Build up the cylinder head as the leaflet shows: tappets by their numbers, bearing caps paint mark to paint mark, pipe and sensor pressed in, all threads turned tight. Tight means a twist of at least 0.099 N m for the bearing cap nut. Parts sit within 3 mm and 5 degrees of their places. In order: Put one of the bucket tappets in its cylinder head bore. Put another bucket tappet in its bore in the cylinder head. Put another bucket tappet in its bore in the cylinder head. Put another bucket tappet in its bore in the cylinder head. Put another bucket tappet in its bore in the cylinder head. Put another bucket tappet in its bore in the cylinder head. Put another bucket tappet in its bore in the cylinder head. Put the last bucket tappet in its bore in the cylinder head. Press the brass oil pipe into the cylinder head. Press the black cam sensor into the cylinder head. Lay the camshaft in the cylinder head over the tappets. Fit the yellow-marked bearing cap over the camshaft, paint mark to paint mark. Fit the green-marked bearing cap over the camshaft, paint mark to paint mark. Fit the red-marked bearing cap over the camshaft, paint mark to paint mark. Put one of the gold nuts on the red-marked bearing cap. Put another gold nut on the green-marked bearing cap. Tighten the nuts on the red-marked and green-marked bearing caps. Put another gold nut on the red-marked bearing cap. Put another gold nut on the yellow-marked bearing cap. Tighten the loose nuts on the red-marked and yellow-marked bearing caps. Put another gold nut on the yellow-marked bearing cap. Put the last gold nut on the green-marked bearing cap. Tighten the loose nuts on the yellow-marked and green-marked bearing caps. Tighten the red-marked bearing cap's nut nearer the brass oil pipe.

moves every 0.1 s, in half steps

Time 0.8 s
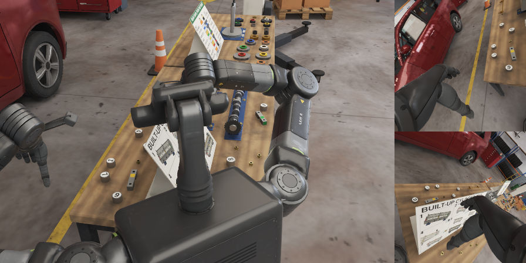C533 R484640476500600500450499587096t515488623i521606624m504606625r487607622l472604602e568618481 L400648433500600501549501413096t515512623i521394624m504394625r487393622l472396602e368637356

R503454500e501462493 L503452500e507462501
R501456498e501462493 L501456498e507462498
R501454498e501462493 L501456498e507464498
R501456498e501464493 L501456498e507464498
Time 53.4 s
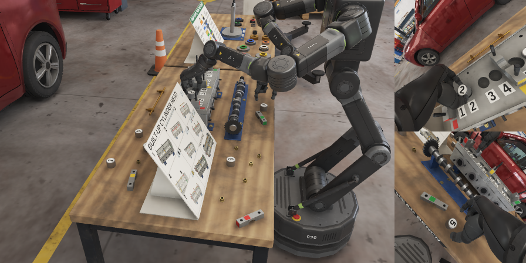C533 R575701623500600500401500486040t515509625i515585626m507543574r490540566l479539560e580628700 L491680597500600500598500482017t516477624i515435625m507455563r490457556l478458551e571632536

hold
L503504500t501482496
L501510498
L500512497
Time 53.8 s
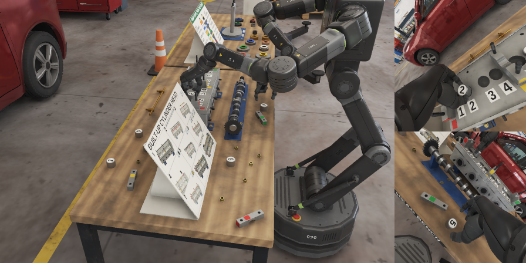C533 R575701623500600500401500486040t515509625i515585626m507543574r490540566l479539560e580628700 L491681597500600500598500482017t516477624i515435625m507455563r490457556l478458551e571632536

L500510500
L502514501
L502516501
L502508501
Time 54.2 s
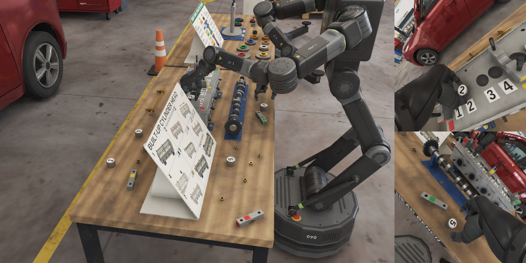C533 R575701624500600500401500486040t515509625i515585626m507543574r490540566l479539560e580628700 L490685597500600500598500482017t516477624i515436625m507455563r490457556l478458551e571634537

L503500503499500502500
hold
hold
R500508503t500501500i500498500e505514504 L503500500t500486497i502513497
